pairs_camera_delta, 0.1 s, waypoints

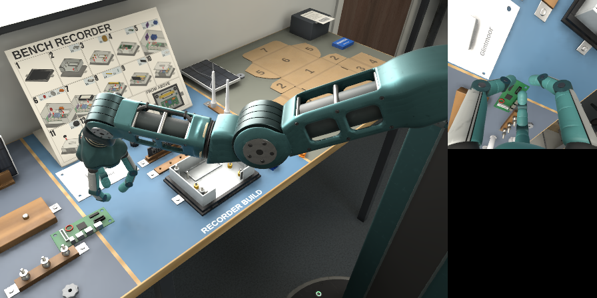R -246 85 861, -1 76 65, 67 48 -56, 27, tips 0 -22 153, 19 11 152, -19 11 153. Base. Camera 1486, 1 -76 -65

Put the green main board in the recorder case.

position x=-2 y=+3 z=-1 rotation rx=+0.2 ry=-0.2 rz=-0.4 thumb thumb_x=+0 thumb_y=-1 thumb_z=+0 index index_x=+1 index_y=+0 index_z=+0 middle middle_x=-1 middle_y=+1 middle_z=+0 | base forward=+15 left=+0 turn_left=+0.0
